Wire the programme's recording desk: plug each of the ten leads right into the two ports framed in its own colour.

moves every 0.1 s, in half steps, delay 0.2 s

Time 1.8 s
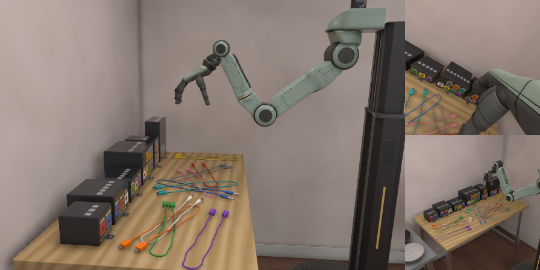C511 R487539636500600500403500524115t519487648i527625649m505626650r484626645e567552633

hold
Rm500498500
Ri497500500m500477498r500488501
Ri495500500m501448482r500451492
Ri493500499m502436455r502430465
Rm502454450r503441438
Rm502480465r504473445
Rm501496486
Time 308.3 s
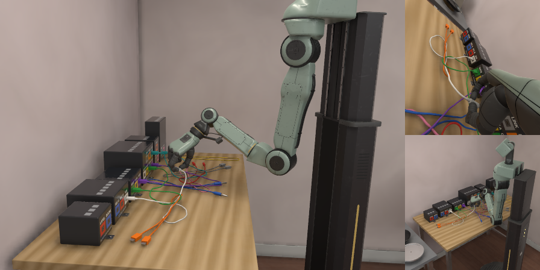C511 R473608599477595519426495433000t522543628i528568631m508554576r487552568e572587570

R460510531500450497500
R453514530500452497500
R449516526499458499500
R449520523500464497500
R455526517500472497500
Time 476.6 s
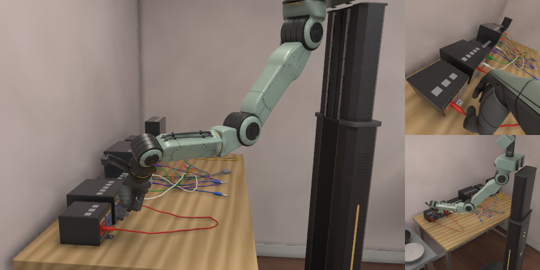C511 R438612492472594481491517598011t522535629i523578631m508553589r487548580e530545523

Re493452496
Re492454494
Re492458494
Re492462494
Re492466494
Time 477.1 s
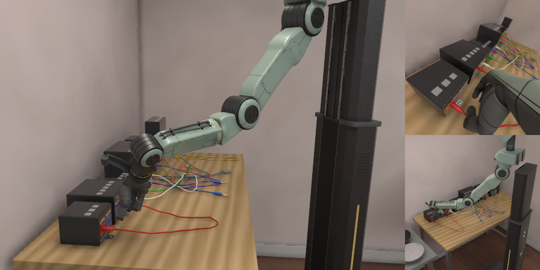C511 R438612492472594481491517598011t522535629i523578631m508553589r487548580e528534522

Re492470494
Re493474496
R500496500
Re497488497
hold
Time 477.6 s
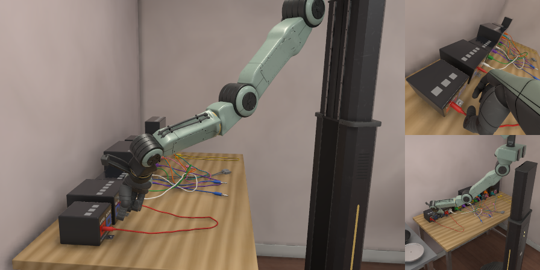C511 R438612492472594481491517598011t522535629i523578631m508553589r487548580e526524520

hold
hold
hold
R506500508500494500500
R513500518501486501500
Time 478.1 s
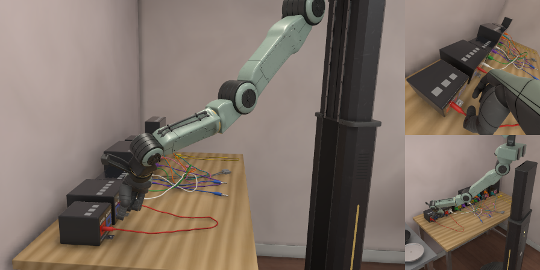C511 R438612492472594481491517598011t522535629i523578631m508553589r487548580e526523520

R518500527501480501500
R521500532501476501500
R524500535501474501500
R528500540500470503500
R533500547500466503500
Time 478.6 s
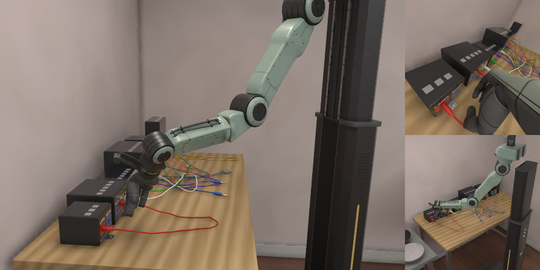C511 R443612498475594478475516596011t522535629i523578631m508553589r487548580e536534529

R537502551501464504500
R540500554501458504500
R543500562501454504500
R545502565501452504500
R545502562501452504500
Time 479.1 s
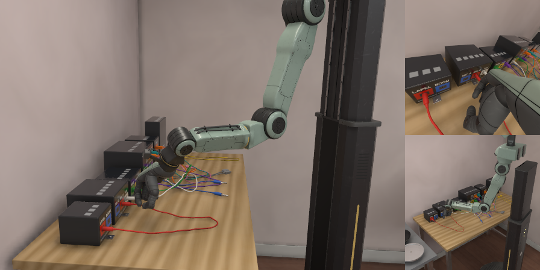C511 R453612511482594471442514580011t522535629i523578631m508553589r487548580e556548546

R543500559499454504500
R540500556499456504500
R537502554500460503500
R535502549500462503500
R533500547500464503500
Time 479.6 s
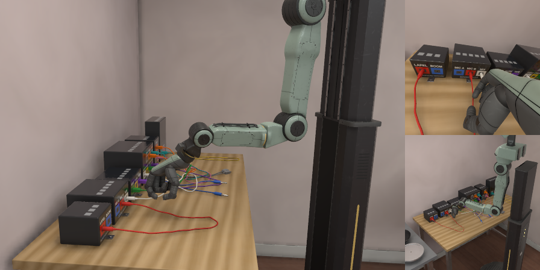C511 R465612528493593465413511548011t522535629i523578631m508553589r487548580e578553561

R531500545500466503500
R531502545500466503500
R534502545500464503500
R531500545497464503500
R533502547499462501500
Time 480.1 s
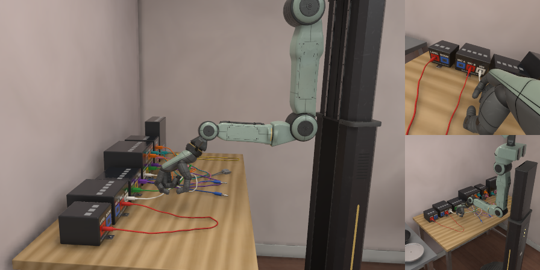C511 R474612541502593464402509516011t522535629i523578631m508553589r487548580e589553563

R535502549499460501500
R538502552499458501500
R541502558499454501500
R544502564497450503500
R548502571496444501500
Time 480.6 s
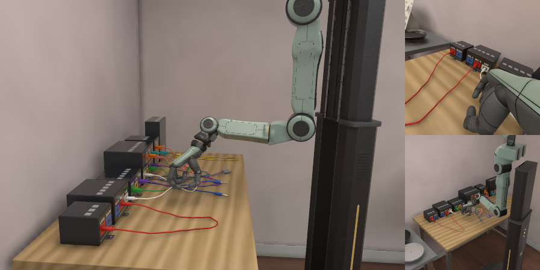C511 R486612557515593465404505473011t522535629i523578631m508553589r487548580e587553562

R554504576497438500500
R555504578499438499500
R552506572497440497500
R547508564497446497500
R538512552497456497500
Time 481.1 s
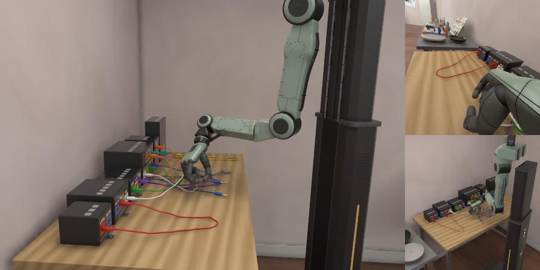C511 R501613577529592474432500426012t522535629i523578631m508553589r487548580e573552570

R528518537499468496500
R514524520501482496500
R504520507503492497500
R501510501
hold
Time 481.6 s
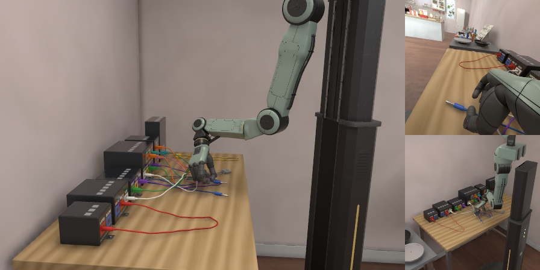C511 R508618586535591480452499412011t522535629i523578631m508553589r487548580e566550576

hold
R506506497
R513514493
R520520489
R523524486
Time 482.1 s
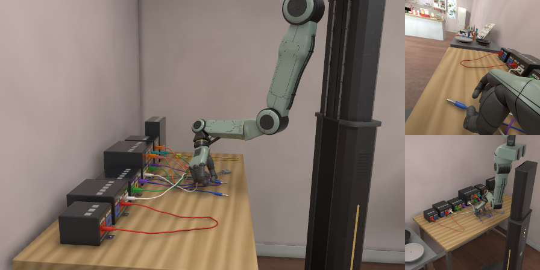C511 R509619586536591481453500412011t522535629i523578631m508553589r487548580e566550576

R523524486
R520524489
R513524493
R506522497
R501518499
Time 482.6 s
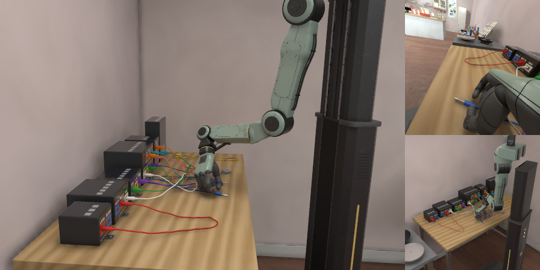C511 R515627582536591481453500412011t522535629i523578631m508553589r487548580e570551573

R500512500
hold
hold
Rt500501500i500498500
Rt500504500i501495500
hold
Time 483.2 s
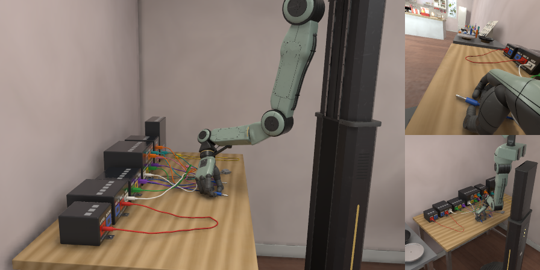C511 R515629582536591481453500412011t523535628i524577631m508553589r487548580e569551574

Ri500495500
R501502499t499502500i500495500
Rt499502500i500495500
Rt499502500i500495500
Rt500503500i501495500
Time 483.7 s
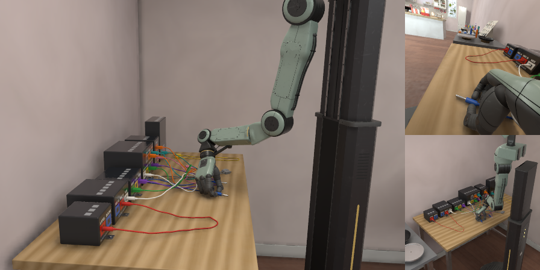C511 R515629582536591481453500412004t523539628i524571631m508553589r487548580e569551574

Rt500501500i500499499
Rt500504498i501496497m500500497r500501497
Rt500507497i501494496m500500496r500500496
Ri501493496
Rt501508497i502492496m500500496r500500497
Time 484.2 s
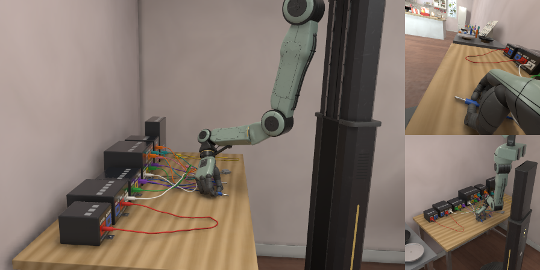C511 R515629582536591481453500412001t523540628i525567630m508553589r487548579e570551574

R499500499m500500496r500500497
R499498499m500500496r500500497
R500494500i500494497m500500496r500501497
R500488500t500504499i499496499m500500496r500501497
R500482500t500503499i500497499r500501497
